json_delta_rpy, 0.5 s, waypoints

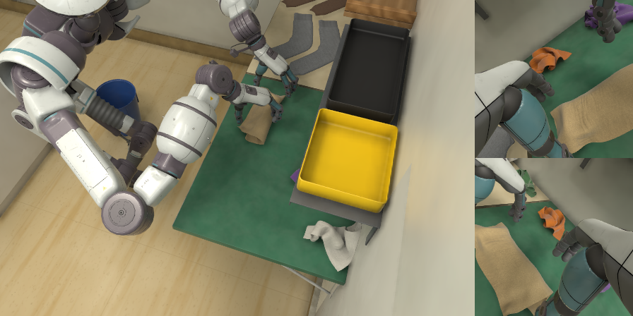R 705 23 903, 7 4 -100, 91 42 8, 95, tips 21 0 153, 30 115 155, 6 116 155. L 710 214 858, 3 -1 -100, -100 8 -3, 108, tips 21 6 153, 30 -122 155, 5 -122 155. Base. Camera 931 -805 1918, -19 53 -83, 95 32 -1

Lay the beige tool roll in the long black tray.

{"right": {"position": {"x": -0.1, "y": 0.2, "z": 0.1}, "thumb": {"thumb_x": 0.1, "thumb_y": 0.1, "thumb_z": 0.0}, "index": {"index_x": -0.1, "index_y": -0.5, "index_z": 0.0}, "middle": {"middle_x": 0.1, "middle_y": 0.3, "middle_z": 0.0}}, "left": {"position": {"x": -0.6, "y": -2.0, "z": -37.1}, "rotation": {"roll": 0.0, "pitch": 1.4, "yaw": 0.7}, "grip": 0.94, "thumb": {"thumb_x": 0.6, "thumb_y": 1.5, "thumb_z": 0.0}, "index": {"index_x": -0.6, "index_y": -1.7, "index_z": 0.0}, "middle": {"middle_x": 1.0, "middle_y": -2.8, "middle_z": -1.0}}, "base": {"forward": 0.2, "left": 0.1, "turn_left": 0.0}}
